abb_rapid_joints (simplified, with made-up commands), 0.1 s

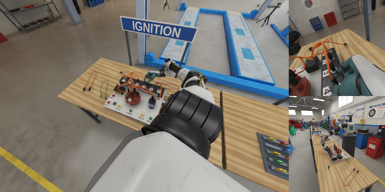R joints 0 61 52 134 -62 -28, 379 -534 120, 21 79 -57, 97 -25 0, 3, tips 19 35 124, 18 61 125, 6 45 63, -10 43 56, -22 42 51. Torso joints 444. Base. Head -52 55. Camera 35 -65 736, 35 -45 -82, -79 -61 0
MoveAbsJ [0.5,61.3,52.1,133.7,-62.2,-28.4], v10, fine, tool0;
g_MoveTo 3.3;
Set_thumb [18.9,34.8,124.0];
Set_index [18.2,61.0,125.2];
Set_middle [6.4,45.1,62.8];
Set_ring [-10.2,43.1,55.8];
Set_little [-21.9,42.0,50.8];
Set_torso [444.3];
Set_base [0.0,0.0,0.0];
Set_head [-52.3,55.1];

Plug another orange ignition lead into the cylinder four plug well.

MoveAbsJ [0.0,61.4,52.7,133.9,-61.8,-28.2], v30, fine, tool0;
g_MoveTo 19.0;
Set_thumb [15.9,22.7,124.0];
Set_index [16.2,73.0,125.2];
Set_middle [6.4,44.1,68.8];
Set_ring [-10.2,42.1,59.8];
Set_little [-21.9,41.0,53.8];
Set_base [0.2,0.1,0.0];
